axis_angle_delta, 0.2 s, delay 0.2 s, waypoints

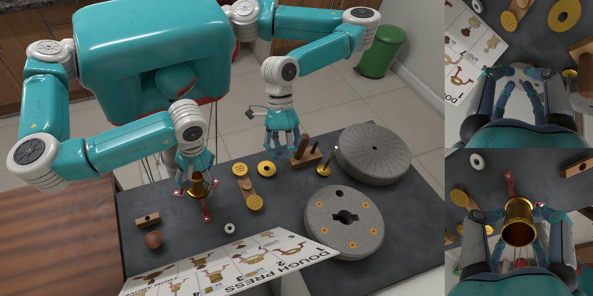R 397 -21 133, 0 1 -100, -95 -33 0, 58, tips 0 -36 123, 36 0 123, 0 36 123, -36 0 123. L 444 207 166, 53 -10 -84, -84 8 -54, 24, tips 0 19 123, 18 0 123, 0 -19 123, -19 0 123. Base. Camera 772 -101 769, -55 23 -81, 38 92 0

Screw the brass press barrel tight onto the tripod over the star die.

right position: 0.1 0.0 0.0; rotation: 0.00 0.00 1.00 52.7; gripper: 5.4; thumb: 0.0 0.4 0.0; index: -0.4 0.0 0.0; middle: 0.0 -0.4 0.0; ring: 0.4 0.0 0.0
left position: 0.0 0.0 0.0; rotation: -0.25 -0.07 -0.97 0.6; gripper: 2.5; thumb: 0.0 0.0 0.0; index: 0.0 0.0 0.0; middle: 0.0 0.0 0.0; ring: 0.0 0.0 0.0
base: 0.0 0.0 0.0
